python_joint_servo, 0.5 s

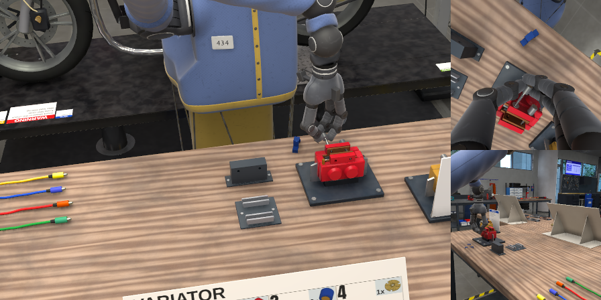R joints 127 9 -107 111 -66 30 76, 599 132 101, -1 0 -100, -46 89 0, 0, tips 0 -12 176, 15 3 175, -15 17 178. Torso joints 648. Camera 1875 -271 1034, -80 9 -59, 16 99 -6
arm.servo_j([2.214, 0.150, -1.861, 1.939, -1.160, 0.529, 1.327])
arm.gripper.move(0.000)
arm.move_thumb(0.000, -0.012, 0.176)
arm.move_index(0.015, 0.003, 0.175)
arm.move_middle(-0.015, 0.017, 0.178)
torso.move(0.648)

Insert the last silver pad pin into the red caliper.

arm.servo_j([2.213, 0.150, -1.860, 1.939, -1.161, 0.528, 1.328])
arm.gripper.move(0.006)
arm.move_thumb(0.000, -0.015, 0.176)
arm.move_index(0.015, 0.007, 0.175)
arm.move_middle(-0.015, 0.021, 0.179)
